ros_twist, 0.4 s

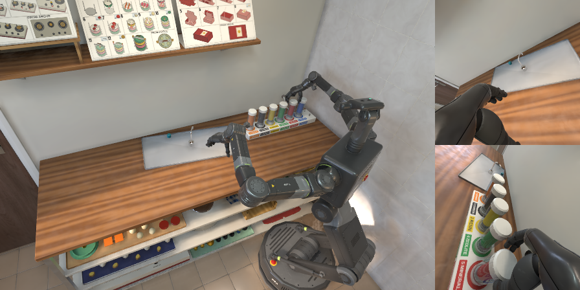R 595 -489 1012, 0 0 -100, 73 68 0, 62, tips 15 8 124, 24 85 125, 6 85 125, -10 40 66, -21 39 59. L 511 339 1109, 0 0 -100, -100 0 0, 96, tips 15 12 123, 21 -106 124, 4 -106 125, -13 -107 122, -28 -104 102. Base. Camera -182 1077 2064, 51 -53 -68, -69 -72 4

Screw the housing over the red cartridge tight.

right_twist: {linear: {x: -0.001, y: 0.000, z: 0.000}, angular: {x: 0.00, y: 0.00, z: 0.00}}
right_gripper: {position: 0.055}
right_thumb: {thumb_x: 0.001, thumb_y: 0.014, thumb_z: 0.000}
right_index: {index_x: 0.000, index_y: -0.013, index_z: 0.000}
right_middle: {middle_x: 0.000, middle_y: -0.013, middle_z: 0.000}
right_ring: {ring_x: 0.000, ring_y: 0.000, ring_z: 0.000}
right_little: {little_x: 0.000, little_y: 0.000, little_z: 0.000}
left_twist: {linear: {x: -0.001, y: 0.000, z: 0.001}, angular: {x: 0.00, y: 0.00, z: 0.00}}
left_gripper: {position: 0.096}
left_thumb: {thumb_x: 0.000, thumb_y: 0.000, thumb_z: 0.000}
left_index: {index_x: 0.000, index_y: 0.000, index_z: 0.000}
left_middle: {middle_x: 0.000, middle_y: 0.000, middle_z: 0.000}
left_ring: {ring_x: 0.000, ring_y: 0.000, ring_z: 0.000}
left_little: {little_x: 0.000, little_y: 0.000, little_z: 0.000}
cmd_vel: {linear: {x: 0.000, y: 0.000}, angular: {z: 0.000}}
